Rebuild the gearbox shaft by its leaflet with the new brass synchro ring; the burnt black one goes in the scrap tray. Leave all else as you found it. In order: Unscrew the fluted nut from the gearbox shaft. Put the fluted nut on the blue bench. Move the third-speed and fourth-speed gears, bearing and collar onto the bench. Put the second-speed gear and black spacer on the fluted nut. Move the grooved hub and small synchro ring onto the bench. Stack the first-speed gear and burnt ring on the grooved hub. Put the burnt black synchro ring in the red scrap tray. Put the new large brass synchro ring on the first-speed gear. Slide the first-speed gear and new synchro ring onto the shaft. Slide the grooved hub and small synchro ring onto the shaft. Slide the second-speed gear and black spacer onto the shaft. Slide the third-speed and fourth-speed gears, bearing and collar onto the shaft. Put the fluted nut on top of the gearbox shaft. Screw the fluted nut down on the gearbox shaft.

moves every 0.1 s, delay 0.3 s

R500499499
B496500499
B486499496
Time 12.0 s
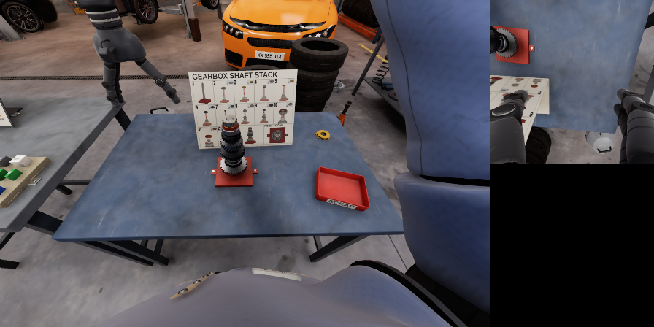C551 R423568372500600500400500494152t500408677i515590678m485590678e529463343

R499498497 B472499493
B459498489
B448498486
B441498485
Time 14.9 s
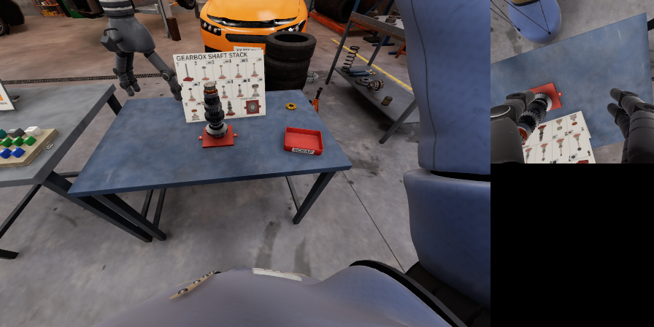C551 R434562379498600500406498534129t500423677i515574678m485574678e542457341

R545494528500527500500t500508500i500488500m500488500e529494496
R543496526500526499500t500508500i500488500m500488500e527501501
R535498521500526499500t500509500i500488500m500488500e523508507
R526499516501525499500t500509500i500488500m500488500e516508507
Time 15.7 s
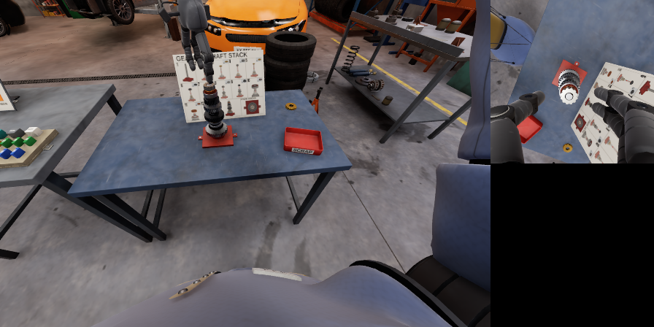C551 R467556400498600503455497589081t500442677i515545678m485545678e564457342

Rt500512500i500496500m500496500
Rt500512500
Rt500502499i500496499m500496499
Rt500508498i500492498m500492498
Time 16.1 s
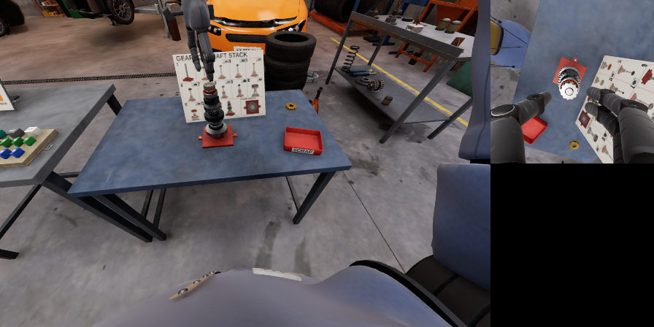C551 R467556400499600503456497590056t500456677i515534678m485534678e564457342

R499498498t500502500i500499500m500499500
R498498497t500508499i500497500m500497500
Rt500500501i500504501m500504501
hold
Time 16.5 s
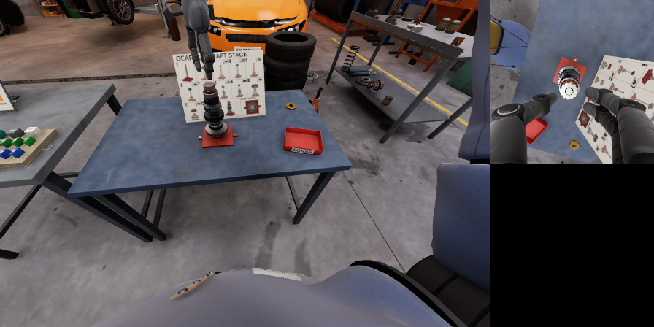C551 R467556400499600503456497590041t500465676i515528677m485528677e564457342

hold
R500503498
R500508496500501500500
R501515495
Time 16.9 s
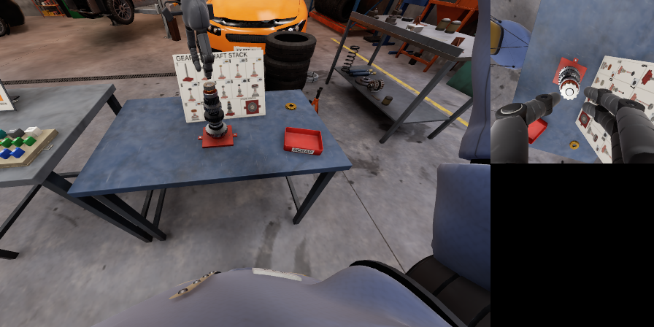C551 R467556400499600503456497590042t500467676i515531678m485531678e564457342

R502520494500501500500
R502520496
R501516497
R499512499500501500500e501507506
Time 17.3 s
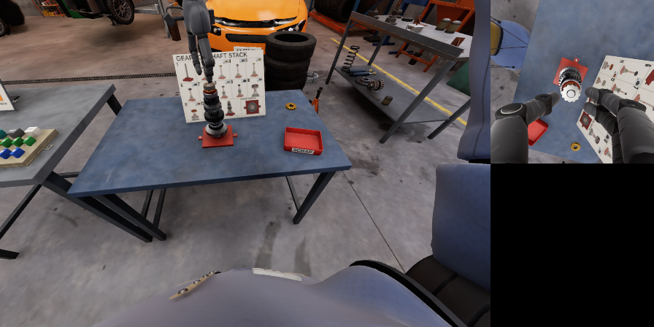C551 R468561399499600503457497590043t500466677i515532678m485532678e566460344

R499510498t500504500i500496500m500496500e500505505
R499505498t500508500i500494500m500494500
Rt500506498i500496499m500496499
R499499499t500512496i500492497m500490497
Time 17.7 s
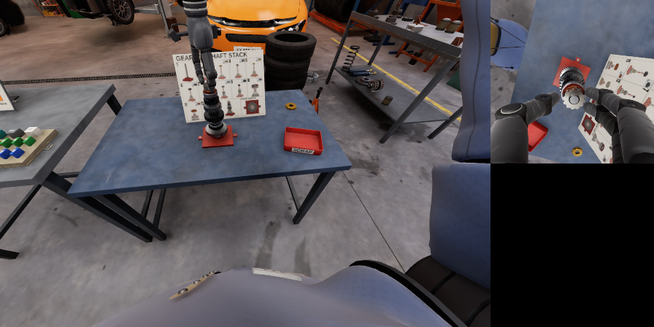C551 R468568398499600503458497591043t500466677i515532678m485532678e567463346

Rt500518493i500486495m500484495
Rt500519493i500484495m500482495
Ri500484496m500482495
Rt500513496i500488498m500486497
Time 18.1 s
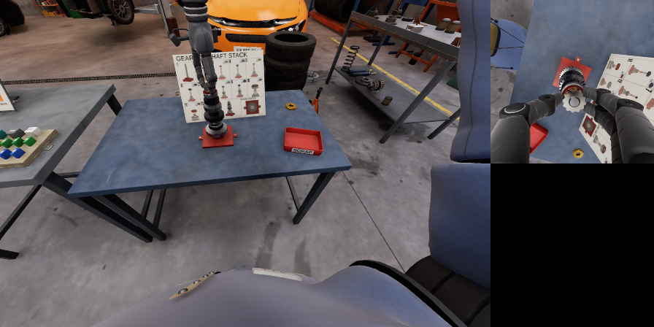C551 R468569398499600503458497591032t500474675i515527677m485529677e567463347

Rt500515495i500487497m500484496
Rt500518493i500485495m500482495
Rt500521492i500483494m500480494
R499499498500497500500
R500499498500479500500
R500499499500460500500e499492493
R500499499500450500500
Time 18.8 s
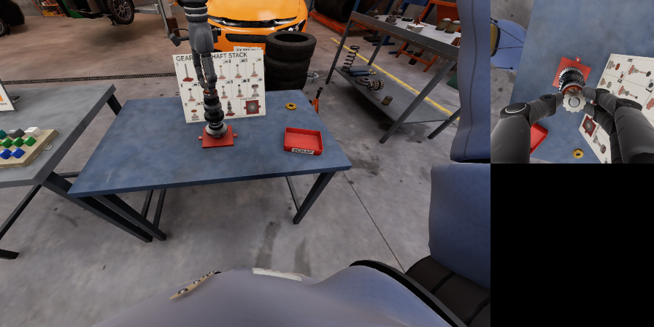C551 R468569398499600503457497590030t500475675i515526677m485528678e567463347

R500498500500447500500e495488489
R499499500500447500500
R499499500500448500500e492487489
R498499500500448501500
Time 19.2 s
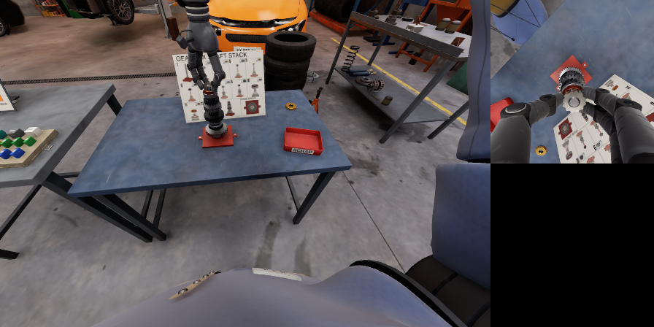C551 R469569398497600501411497546030t500475675i515525677m485528678e567458343

R498499500500448501500e487487488
R497499500500448500500
R496499500501448500500
R496499500500447501500e482487486
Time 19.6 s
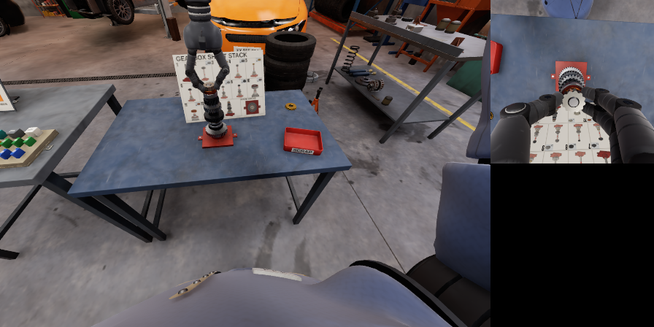C551 R469569399496600499404496472030t500474675i515525677m485527678e562452337

R496499500500446501500e480486484
R495499499500446501500e477487484
R495499499500446501500e477488484
R495499498500445501500e475489484
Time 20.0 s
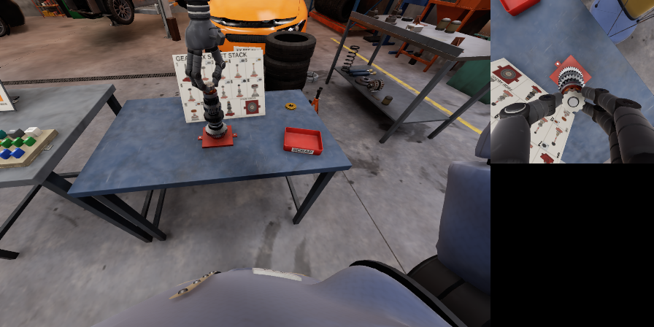C551 R469569399498600497450496413030t500473676i515524677m485526678e554446330

R494499497500445501500e474490483
R494499497500446500500
R495499496500446500500
R495499495500446501500
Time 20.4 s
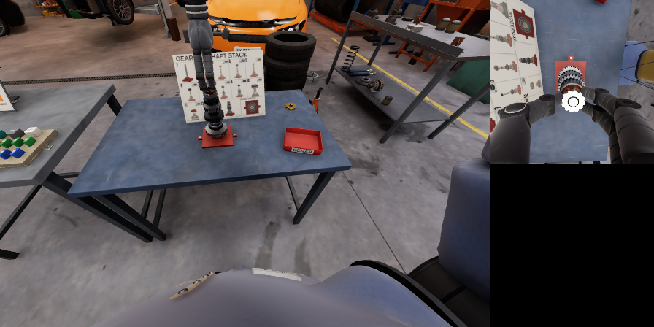C551 R468569400501600496527496404030t500473676i515524677m485526678e544440322

R495500495500448501500
R496499495500450500500e484497490
R496499494500450500500e491500496
R496500494499450500500e497500500
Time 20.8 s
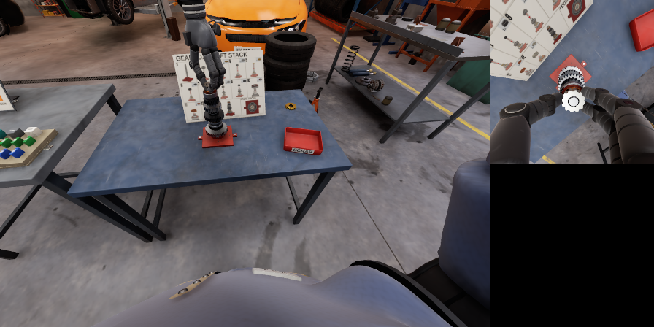C551 R468569399503600498586497450030t500474675i515525677m485526678e535436313

R497500494499450500500e499500500
R498499494500451500500e500500500
R499499494500451500500e502500500
R499500494500451500500t500519492i500485495m500483494e503500501
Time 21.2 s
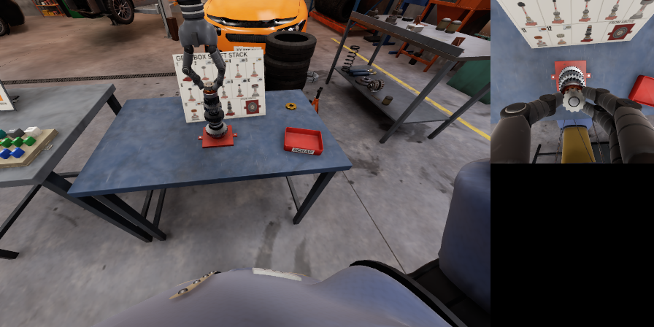C551 R468569399504600500598496520030t500475675i515526677m485527678e532435311

R499500495499461500500t500508497i500493498m500492498e505501504
R500499495499476500500t500499500i500499500m500499500e508503508
R500500496499488500500t500497500i500501500m500501500e510504510
R500500497500494500500t500496501i500501500m500502500e509505510
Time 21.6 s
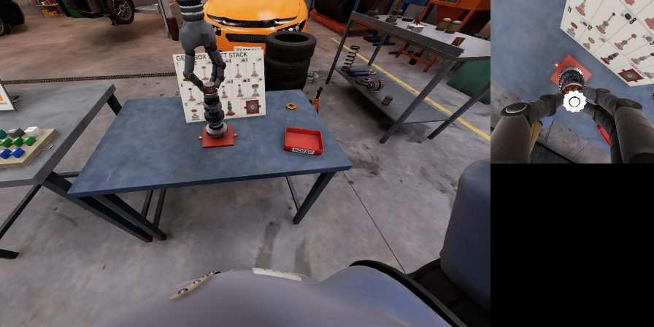C551 R468568398503600503565496576030t500475675i515527677m485529678e534434310

R498500498500499500500t500496500i500502499m500503499
R498500498500506500500e508506512
R498500499500522500500
R499499500500540500500
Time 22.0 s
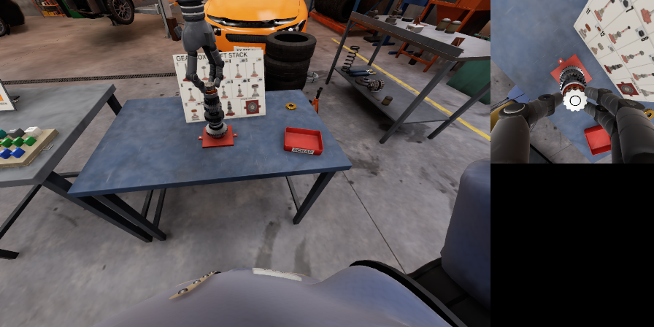C551 R468568398502600503555496583038t500471676i515531678m485531678e537434312

R498499500500552500500
R498498501500555499500i500499500
R498499500500555499500
R499499500500555499500
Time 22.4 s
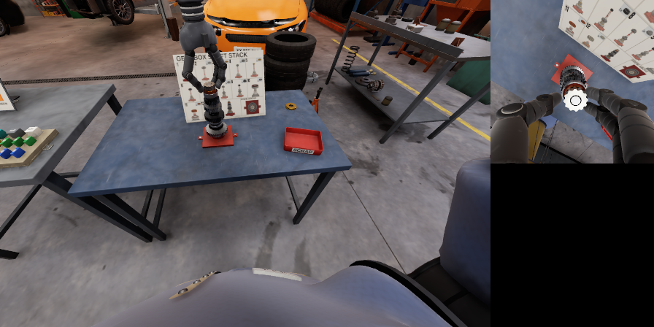C551 R468569398503600501588497547041t500469675i515532677m485533677e543438320

R499499500500555500500
R500499501500555500500e513518523
R500499501500555499500
R500499500500555499500t500499500
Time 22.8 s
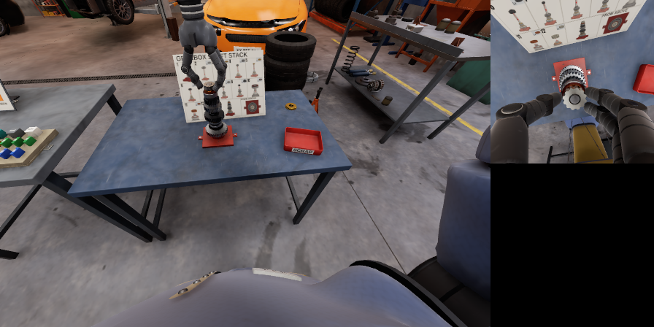C551 R467568399503600499595497469040t500469675i515532677m485533677e550445329

R500500499499554499500t500498501i500500501m500500501
R501499499499552500500t500497501i500501501e514520519
R501499499500552499500
R500499499500552499500
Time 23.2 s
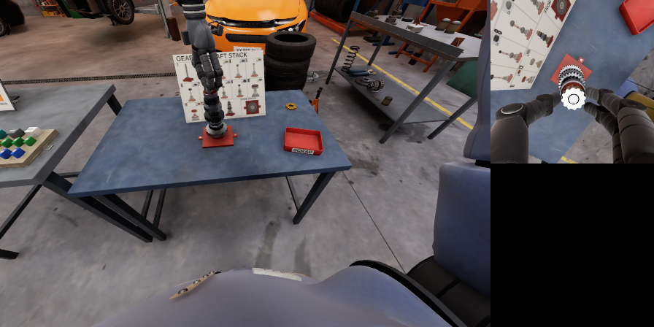C551 R468569399501600497543496410041t500469676i515531677m485533678e557453338

R500499499500550499500e512516515
R500499499500546500500e509510509
R500499498500543500500
R500499497500545500500
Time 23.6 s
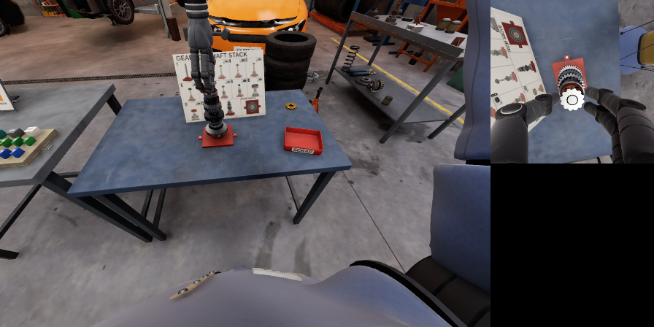C551 R468569399498600497470496405044t500467676i515532678m485533678e564460344

R500499498500548499500e509515512
R500499498499549499500
R499498497499549500500e507515511
R499499497500550500500
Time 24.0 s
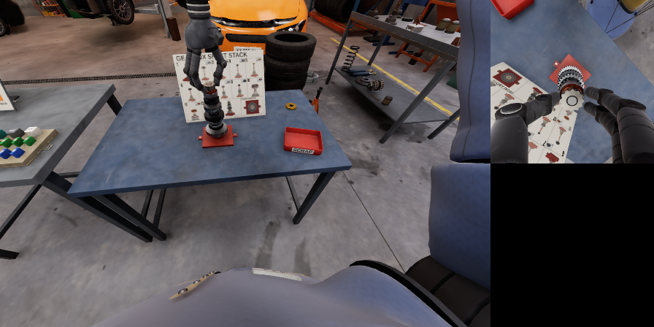C551 R469569399497600499417497444044t500467676i515532678m485533678e568465348

R499499497500550500500e504513509
R499499498500550500500
R498499498500550499500
R498499497500550499500t500504501i500495500m500494500e498512509
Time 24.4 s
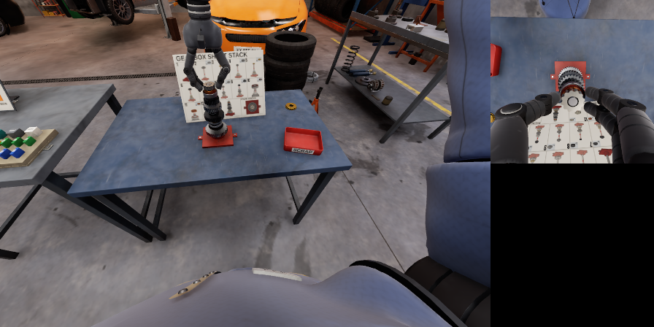C551 R469569398496600501401496513044t500467676i515532678m485533678e571470352

R497499497500548500500i500497500m500497500
R498498498500546500500t500507498i500494498m500494498e497505504
R499499498500532500500t500515495i500488497m500487496e495499499
R499499498500514500500t500522491i500482494m500480493
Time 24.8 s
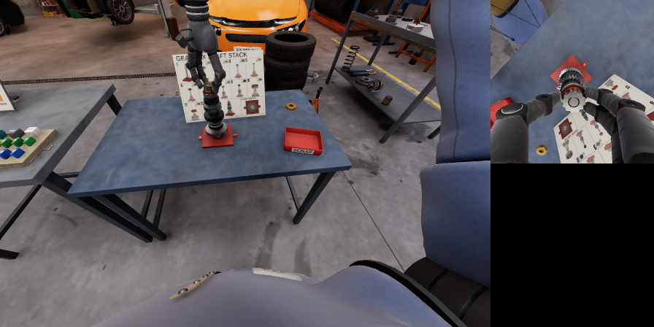C551 R468569398498600503434496575038t500469677i515529678m485530679e572475355

R499499498500503500500t500520492i500483495m500480494
Rt500521492i500482495m500478494
hold
R500498498500485500500e498491494
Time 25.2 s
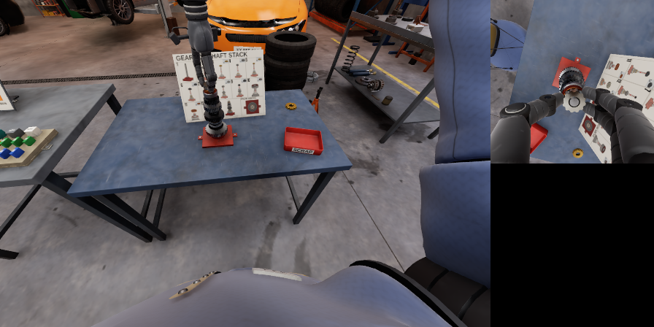C551 R468568398498600503459496591030t500475675i515526677m485529678e571474354

R501499499500466500500
R501499499500453500500e499487491
R500499500500450500500
R500499500500450500500
R500499500500450500500e496489493
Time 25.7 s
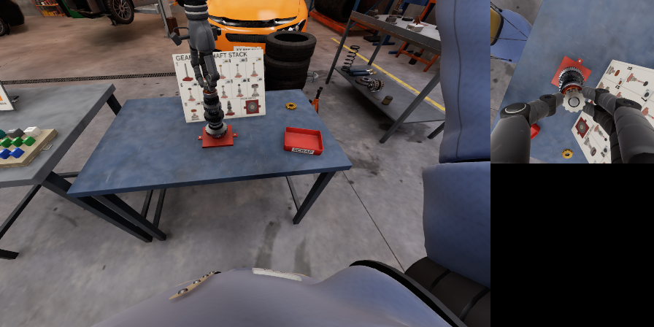C551 R469568398497600503433496574030t500474675i515525677m485528678e571469351

R499499500500450500500
R498499500500450500500e491487491
R498499501500450500500
R497499501501450500500
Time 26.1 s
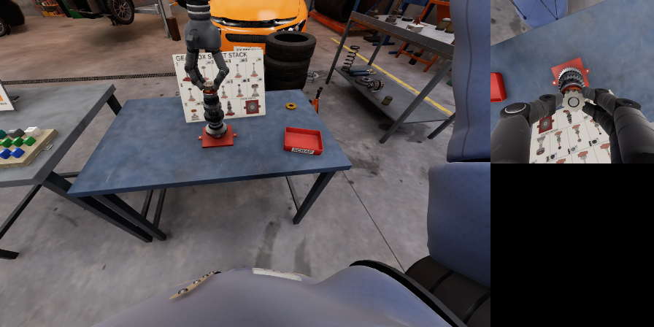C551 R469569398496600500401496511030t500474675i515525677m485527678e569465348

R497499500501449501500e487486488
R496499500500448501500
R496499500500448500500
R495499500500448500500e481485486
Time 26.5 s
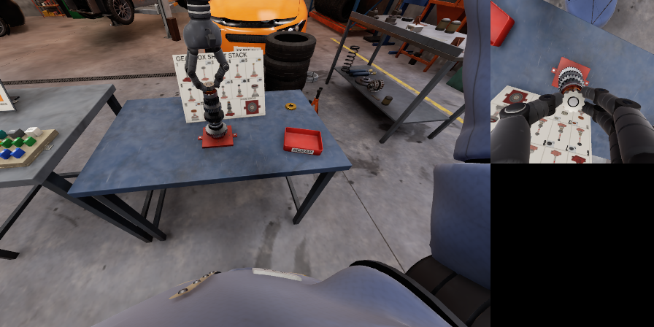C551 R469569399497600498419496442030t500473676i515524677m485527678e565458343

R495499499500448501500e480484485
R494499498500447501500e480485484
R494499498501446501500e479485483
R494499497501445501500e479485482
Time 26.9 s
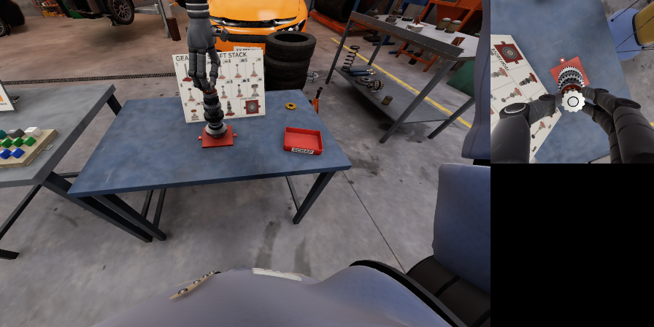C551 R469568399499600496480496402030t500473676i515524677m485526678e557451336

R494499496500445500500e478486482
R494499496500445500500e478487482
R495500495500445501500e479487481
R495500494500446501500
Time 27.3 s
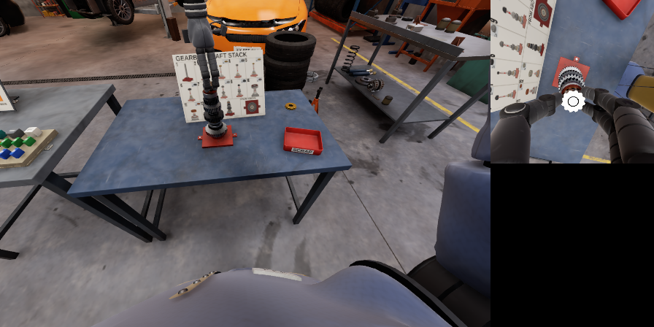C551 R468568400502600497555496417030t500473676i515524677m485526678e548444328

R496499494500446501500
R496500493500445501500
R497500493500445501500
R498500493500446500500
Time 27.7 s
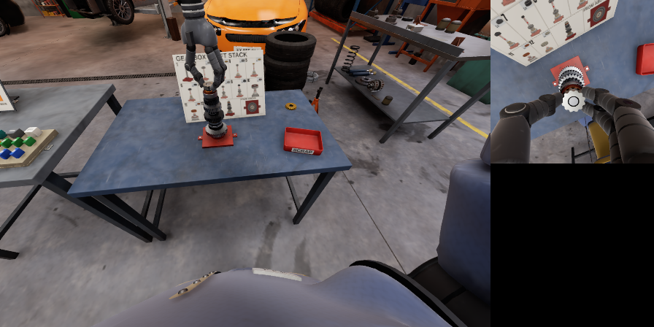C551 R468568399504600499598496481030t500474675i515525678m485527678e540438318

R499500493500449500500
R499500494499457500500t500512496i500490497m500489497e497498496
R500500495499471501500t500501500i500498500m500498500e508503507
R500500496499485501500t500498500i500501500m500500499e512505511
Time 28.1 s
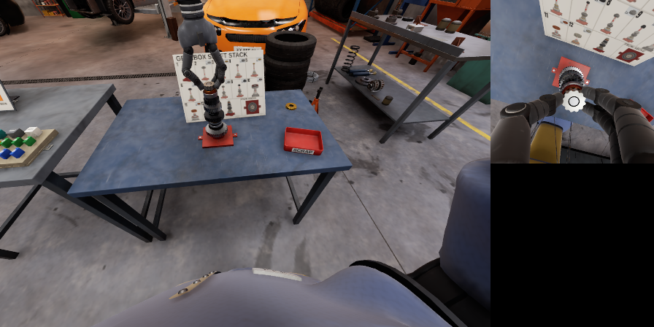C551 R468568399504600502583496556030t500474675i515525678m485528678e533434310

R500500496499493500500t500497500i500501500m500501500e509505510
Rt500496500i500502500m500502500e507505511
R498500498500503500500t500496500i500501499m500503500
R498500499500516500500e509508515
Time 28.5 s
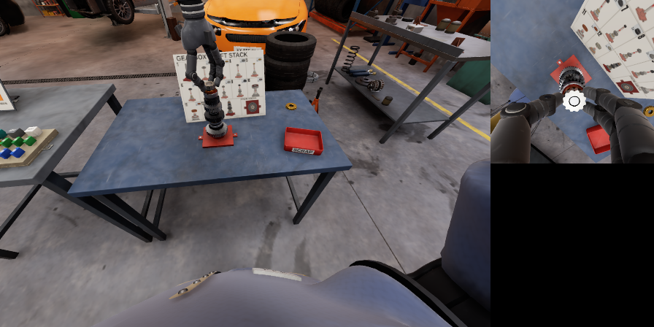C551 R468568398502600503556497582034t500473676i515529678m485530678e536434311

R498499499500535500500i500500499
R498500500500549500500
R498499501500554499500
R498499500500555499500i500499500
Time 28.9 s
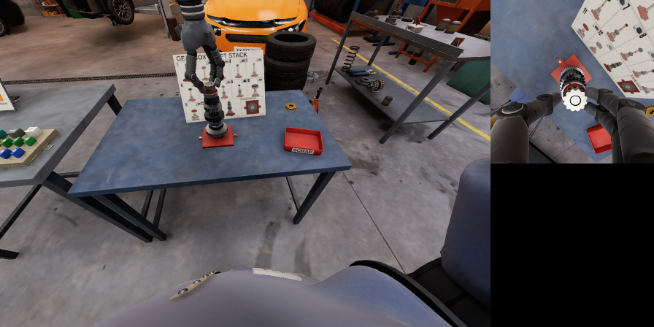C551 R468568398502600502567497574041t500469676i515532678m485533678e541437317

R498499500500555499500i500500501
R499499500500555500500e513517523
R500499500500555499500
R500499500500555499500t500499501
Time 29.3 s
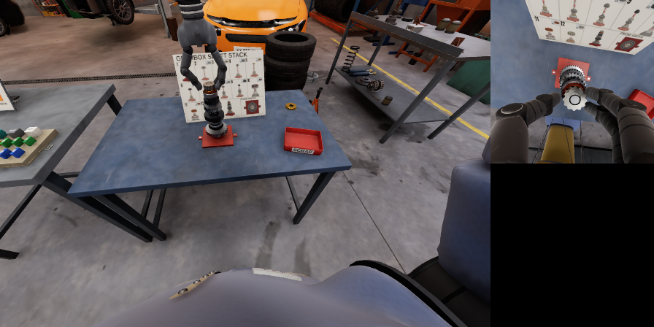C551 R467568399503600500600497504042t500468676i515532678m485533678e547443326

R499500500500555499500
R500499500500554500500t500498501i500501500
R500499499500553500500e515519520
R501499499500552499500t500499500m500499500
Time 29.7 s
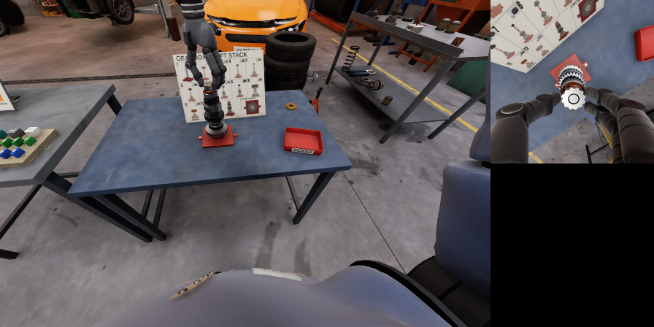C551 R468568399502600497572497431042t500468676i515532678m485533678e554450335

R500499499499552499500
R500499499500551500500e514519516
R501499499500548500500e510511509
R501499498500544499500
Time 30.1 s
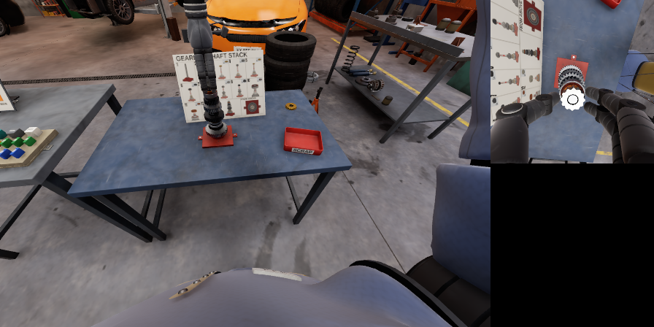C551 R468568399500600497503497400044t500466677i515533678m485533678e562458343

R499499497499544499500e508513511
R499500498500547500500
R500499498500549500500
R501499498500550500500e508515511
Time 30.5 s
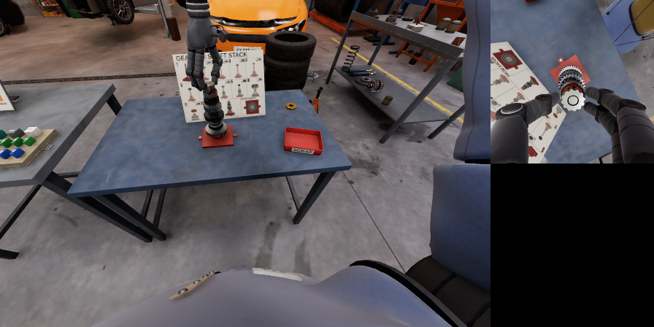C551 R469568399498600497439497421044t500466677i515533678m485532678e566462346

R499499497500549500500
R498498497500549500500
R499499497499550499500e502514510
R499500498499550499500
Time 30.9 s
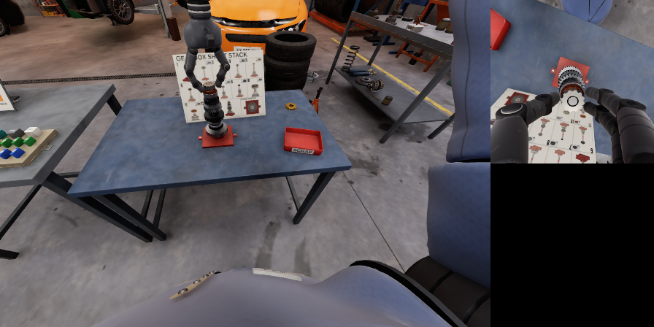C551 R469568399496600500402496481044t500466677i515533678m485532678e571468350

R498499498500550500500t500503500i500497500m500497500e499511508
R498499497500549500500t500511500i500489500m500494500
R499498497500547500500t500507500i500493500e497509506
R498499498500537500500t500505500i500494500m500499500e495501501
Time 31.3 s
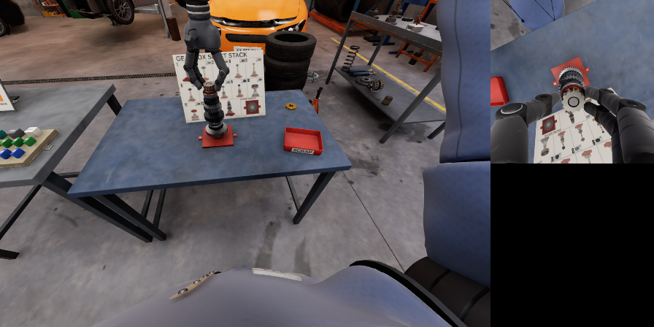C551 R469569398497600502414497551044t500466677i515533678m485532678e572473354

R498499499500520499500t500504498i500497498m500494498
Rt500513495i500490496m500487496
Rt500521492i500483494m500481494
Rt500524490i500481494m500479493
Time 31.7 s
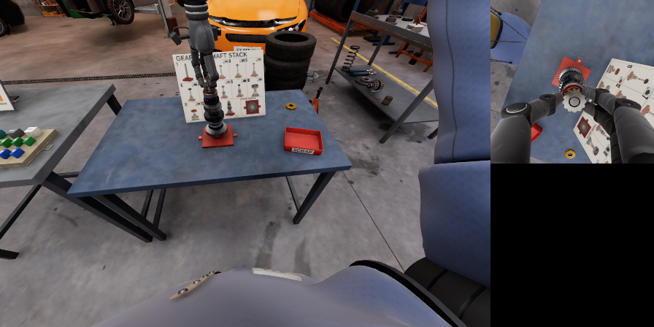C551 R468568398498600503457496590033t500473677i515526679m485530679e570474354

Rt500524490m500479493
R500498498500498500500t500524490m500479493e501498499
R500498499500482500500e501490493
R500498499500463500500
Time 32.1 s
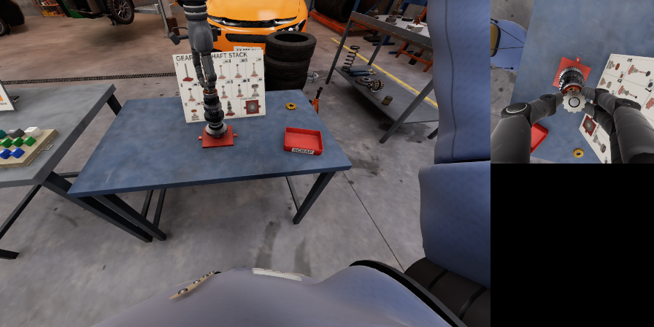C551 R468568398499600503459497591030t500474676i515525678m485528678e570474355

R500498500500452500500e501489491
R500498500500450501500
R499498500500451500500e498489492
R499498501500451500500
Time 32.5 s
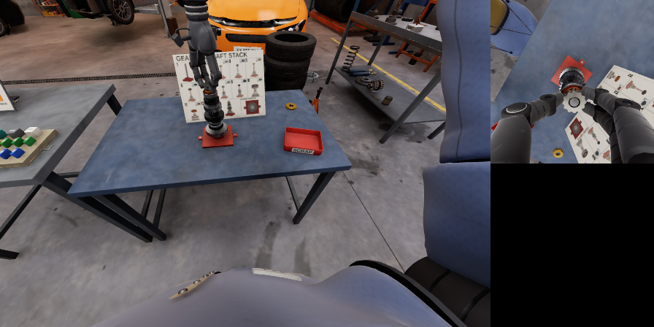C551 R469568398498600502424497564030t500474676i515525678m485528678e570469351

R498498501501451500500e494488491
R498498501501450501500
R497498501500450501500e490487490
R496498500500450500500
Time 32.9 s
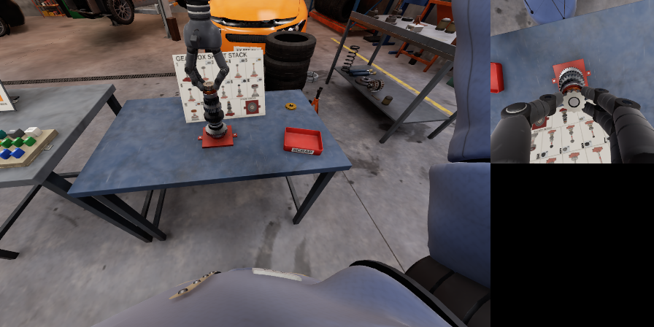C551 R469568398497600500400497499030t500474676i515524678m485528678e569464348

R496498500501449500500
R495498500501448501500e485485488
R495498499500448501500e482484486
R495498499500448501500e481485485
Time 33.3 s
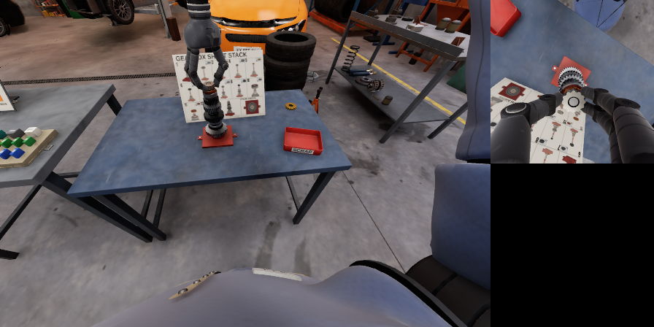C551 R469568399498600498427497432030t500473676i515524678m485527678e564458343

R494498498500448501500e480486485
R494498497500447501500
R494499497500446500500
R495499496500445500500
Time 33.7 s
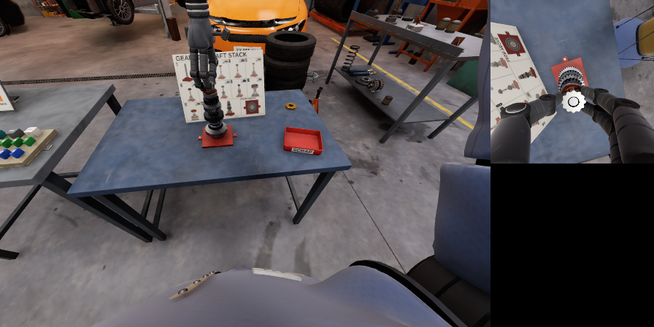C551 R469568400500600496493496400030t500473676i515524678m485527678e557451336

R495498496500445501500m500482494e479485481
R495498495500445501500e479485480
R496499495500446501500e479486480
R496499495500445501500
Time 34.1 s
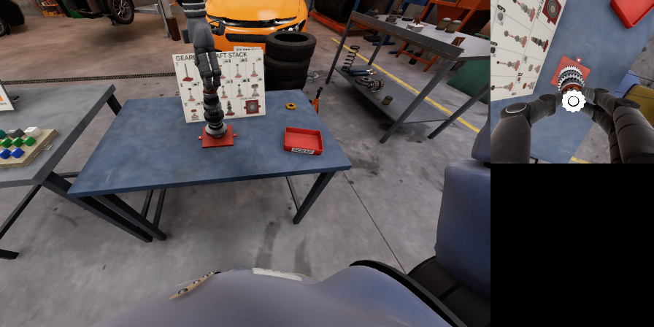C551 R468568399503600497566496425029t500474676i515525678m485526678e548444327

R497499494500445501500
R497499494500445500500
R498499494500446500500
R498499494500447501500
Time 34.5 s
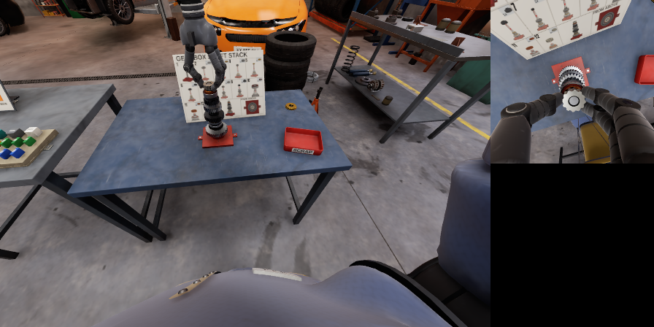C551 R468568399504600499600496495029t500474676i515525678m485526678e540438318

R499499495499449501500t500521492m500482494e491495489
R500499495499460500500t500510497i500490498m500491498e499499498
R499499496500475500500t500499500i500499500m500499500e507503507
R499499497500486501500t500498500i500501500m500501500e510504510
